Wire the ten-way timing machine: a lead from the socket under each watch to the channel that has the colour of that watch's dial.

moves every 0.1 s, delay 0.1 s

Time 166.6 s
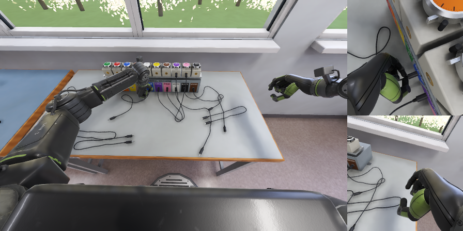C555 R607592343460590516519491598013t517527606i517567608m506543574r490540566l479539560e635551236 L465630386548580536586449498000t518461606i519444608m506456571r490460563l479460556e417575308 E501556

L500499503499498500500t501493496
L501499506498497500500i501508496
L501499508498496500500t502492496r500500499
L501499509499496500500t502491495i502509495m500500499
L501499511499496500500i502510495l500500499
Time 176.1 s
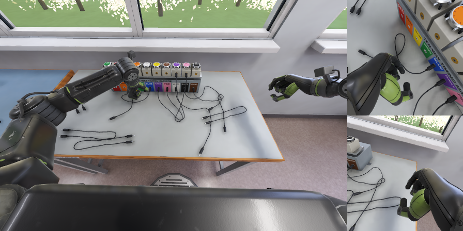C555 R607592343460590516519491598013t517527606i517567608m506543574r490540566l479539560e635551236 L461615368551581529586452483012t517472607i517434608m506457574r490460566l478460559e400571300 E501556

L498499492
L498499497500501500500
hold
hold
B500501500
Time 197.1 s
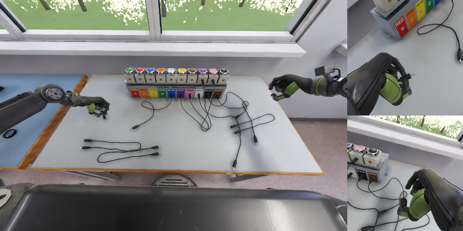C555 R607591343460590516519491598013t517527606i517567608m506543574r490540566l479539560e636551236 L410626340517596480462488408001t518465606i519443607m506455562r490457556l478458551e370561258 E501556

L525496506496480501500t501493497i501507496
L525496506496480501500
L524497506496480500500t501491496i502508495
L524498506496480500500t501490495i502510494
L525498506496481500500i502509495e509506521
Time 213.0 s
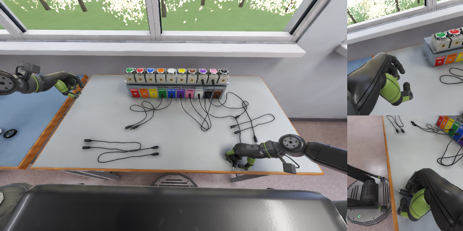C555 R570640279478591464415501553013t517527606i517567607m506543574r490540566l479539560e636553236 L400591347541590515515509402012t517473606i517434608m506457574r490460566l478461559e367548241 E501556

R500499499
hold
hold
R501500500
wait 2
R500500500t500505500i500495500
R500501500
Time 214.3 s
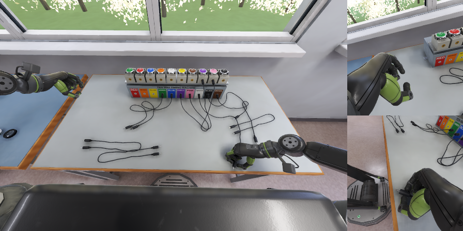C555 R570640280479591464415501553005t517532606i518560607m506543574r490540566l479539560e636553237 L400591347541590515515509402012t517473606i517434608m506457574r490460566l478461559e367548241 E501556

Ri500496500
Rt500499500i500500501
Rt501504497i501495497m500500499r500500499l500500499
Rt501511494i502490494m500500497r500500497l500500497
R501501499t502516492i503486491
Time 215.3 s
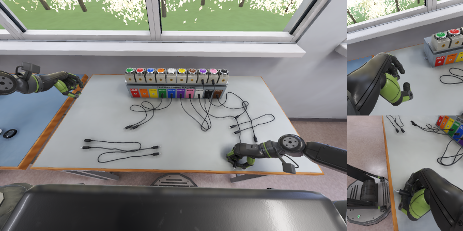C555 R570641280479591464415501553000t518535605i520557607m506544569r490540561l479540555e636553237 L400591347541590515515509402012t517473606i517434608m506457574r490460566l478461559e367548241 E501556

R500494500t501515492i502486491m500500497l500500498
R500487500t502516491i503485491m500500497r500501498l500501498
R500479501499502499500t501512494i502488494m500500497r500501498l500501498
R500474503498504497500t501508497i501492497r500501498
R500475505496507495500t501507497m500501498l500501499
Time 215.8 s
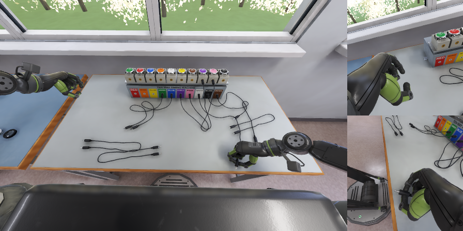C555 R570634280479591463416503555000t517535606i523556608m506544564r490541557l478541552e635553233 L400591347541590515515509402012t517473606i517434608m506457574r490460566l478461559e367548241 E501556

R499478507495510493500i497493496r499501499
R498484508493513492500t502508496r499501499
R498488509492514491500r500502499
R498489510491515491500
R498488511491515491500r500501500
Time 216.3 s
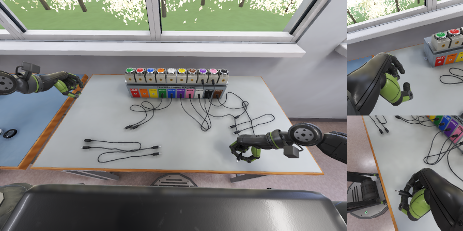C555 R570625284483589457431521570001t518535606i518556608m506545563r490543556l478541551e635552230 L400591347541590515515509402012t517473606i517434608m506457574r490460566l478461559e367548241 E501556

R497488512491515492500
R497487512491515493500
R496486512490516494500
R496486512490516494500
R496485512490516494500
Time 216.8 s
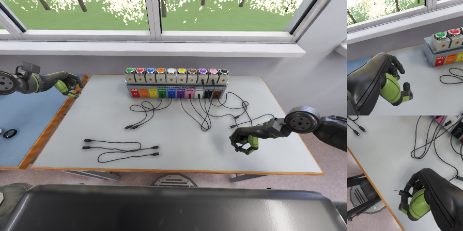C555 R568618290481583447457542580001t518535606i518556608m506545563r490543556l478541551e636552238 L400591347541590515515509402012t517473606i517434608m506457574r490460566l478461559e367548241 E501556

R495485512490516495500
R494485513490516496500
R493484514490516497500
R492483514490517498500
R491483514490517499500
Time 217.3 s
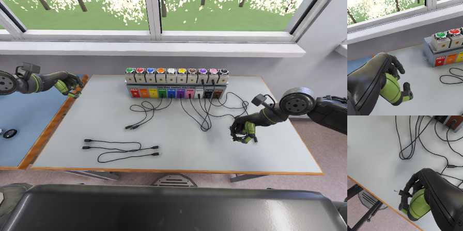C555 R564610297470574440485559579001t518535606i518556608m506545563r490543556l478541551e635550250 L400591347541590515515509402012t517473606i517434608m506457574r490460566l478461559e367548241 E501556

R490483515490517499500
R489484515491517499500
R487483516492517500500
R486483517492517501500
R484484518493518501500
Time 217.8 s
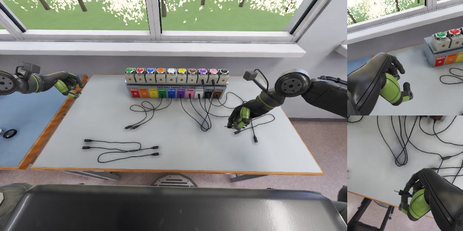C555 R557600306451564441509572569001t518535606i518556608m506545563r490543556l478541551e632548260 L400591347541590515515509402012t517473606i517434608m506457574r490460566l478461559e367548241 E501556

R482485518494518501500
R479485519494519502500
R478485520495519502500
R476487521496519502500
R474489522496519502500
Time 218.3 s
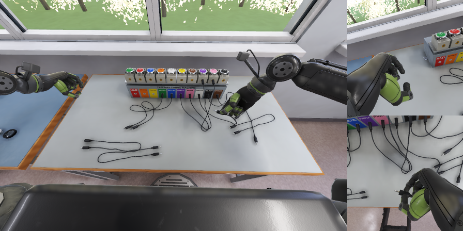C555 R545592317431556454528579554001t518535606i518556608m506545563r490543556l478541551e628545271 L400591347541590515515509402012t517473606i517434608m506457574r490460566l478461559e367548241 E501556

R473490523497519502500
R471491524498520502500
R469494525499520501500
R468496525499519501500
R468499526499519501500e476490527
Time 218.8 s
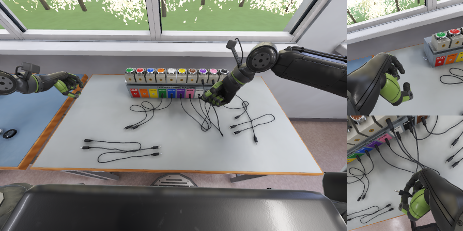C555 R529588331417552479542583537001t518535606i518556608m506545563r490543556l478541551e620542283 L400591347541590515515509402012t517473606i517434608m506457574r490460566l478461559e367548241 E501556

R467501527500520500500
R467504527500520500500i502492495
R467507526500520500500t502510495i502490494
R468510525501520499500t502512494i502489493
R471511524501519498500t502514493i502488492
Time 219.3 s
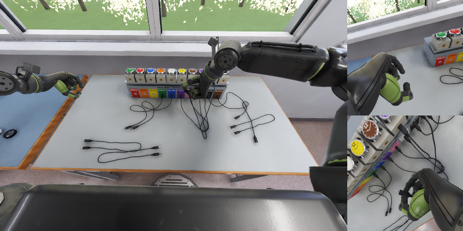C555 R511591347415552509552583519001t518535606i519556608m506545563r490543556l478541551e605538298 L400592347541590515516509402012t517473606i517434608m506457574r490460566l478461559e368547241 E501556

R480509517501514499500t502515492i503486491
R489506509501509500500t502517491i503485490
R495504505500506500500t502515492i502486491
R496504504500505500500t502510495i501490494m500501499r500500499
R495504505500504500500t502507497i501493496
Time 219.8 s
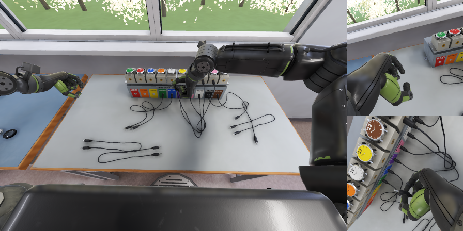C555 R502595356419553526556582509000t518535606i519556608m506545563r490543556l478541551e593538306 L400591347541590515515509402012t517473606i517434608m506457574r490460566l478461559e368547241 E501556

R487505502500501499500e488528509
R486503502501502499500e488563509 Le500501501
R495505508501507500500t501508496i502492495m500500501e487581503
R500509516501511500500t501510495i502490494e478573499
R496513519500511500500t501512494i502489493e470555499
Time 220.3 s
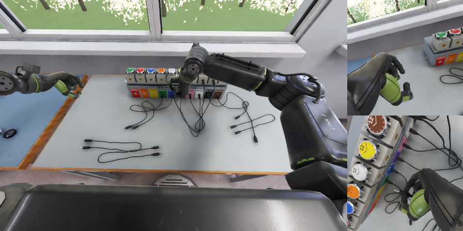C555 R498598360422554533558581504001t518535606i519557608m506546562r490543555l478541551e587559309 L400592347541590515516509402012t517473606i517434608m506457574r490460566l478461559e368547241 E501556

R493511515500508499500t502514493i502487492e474532500
R496507510501505499500t502515492i503486491e484515500
R499502504501502500500t502514493i503487492
Rt502509496i501491495m500500499l500501500
Rt501507497i501493496
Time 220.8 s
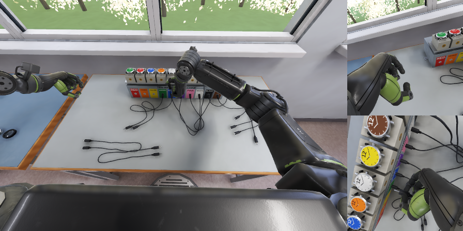C555 R496603366427555540559581498001t518535606i519557608m506546563r490543555l478541551e577575308 L400591347541590515516509402012t517473606i517434608m506457574r490460566l478461559e368547240 E501556

hold
hold
Rm500500501
R501498499
hold
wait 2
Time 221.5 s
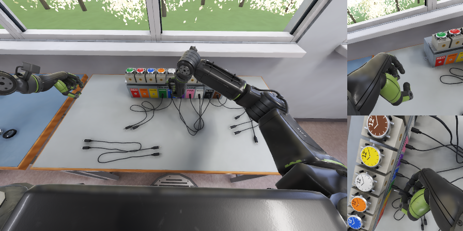C555 R496603366426554540559581498001t518535606i518557608m506546563r490543555l478542551e577575308 L400591347541590515516509402012t517473606i517434608m506457574r490460566l478461559e368547240 E501556

R502499501
R503499505499501500500
R504499508498502500500
R505499510498502500500
R504499509
R502499508500501500500
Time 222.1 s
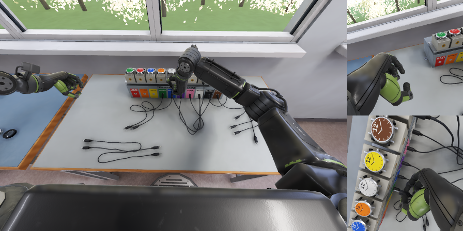C555 R497603369427555541559581495001t518535606i518557608m506546563r490543555l478542551e576575309 L400591347541590515515509402012t517473606i517434608m506457574r490460566l478461559e368547240 E501556

R501499506
R501499505
R502499504
R502499503
Rt502508496i502492495
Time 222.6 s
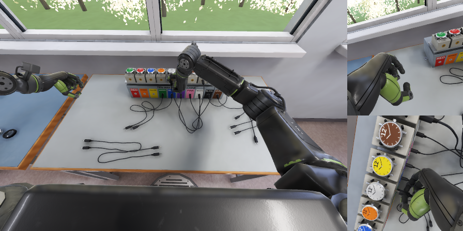C555 R498603373428556541559581495001t517535606i518557608m506546563r490543555l478542551e575574310 L400591347541590515515509402012t517473606i517434608m506457574r490460566l478461559e368547240 E501556

R501499501t502510495i502490494
Rt503512494i503489493
Rt503513493i503487492
Rt503514492i502485490
Rt503516492i498482488
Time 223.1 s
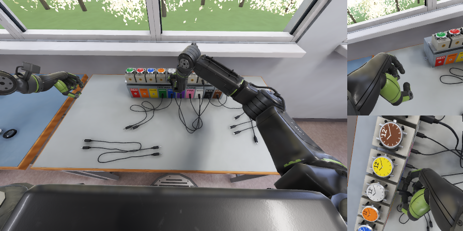C555 R498604374428556541559580494001t517536606i524558608m506546563r490543555l478542551e574574310 L400591347541590515515509402012t517473606i517434608m506457574r490460566l478461559e368547241 E501556

Rt504514493i503486491
Rt504515492i503485490
Rt503511495i502489493
R501499500t503509496i502490494m500500499
R501499504499501501500t503511495i502489493
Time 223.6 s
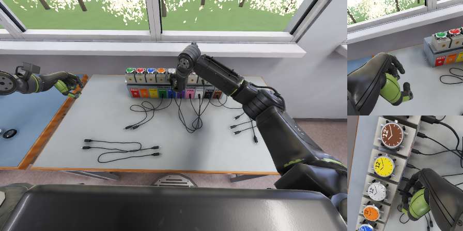C555 R498603374428555541559581495001t517535606i518557608m506546563r490543555l478542551e574574310 L400591347541590515515509402012t517473606i517434608m506457574r490460566l478461559e368547241 E501556

R500499506498502501500t504513494i503487492
R500499508497503500500t504516492i503485490m500500501
R500499506496503500500t505518490i504482488
R501499507497503500500t505520488i504480486
R501499507497502500500t506523486i505478484
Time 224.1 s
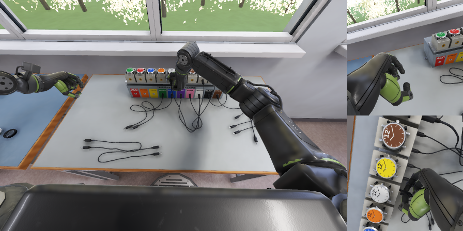C555 R497603376429557541558580489001t516536606i519557608m506546563r490543555l478542551e572573312 L400591347541590515515509402012t517473606i517434608m506457574r490460566l478461559e368547242 E501556

R502499507t506525484i505477481
R502500507
R502500508i506476481
hold
Rt506524483i506476482
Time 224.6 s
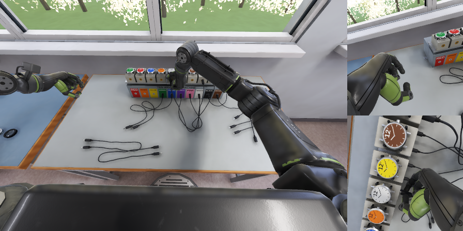C555 R497603377430558541558580486000t515536605i518557608m506546563r490543555l478542551e570572312 L400591347541590515515509402012t517473606i517434608m506457574r490460566l478461559e368548242 E501556

hold
hold
hold
hold
R502499507500501501500
R502499508499502501500
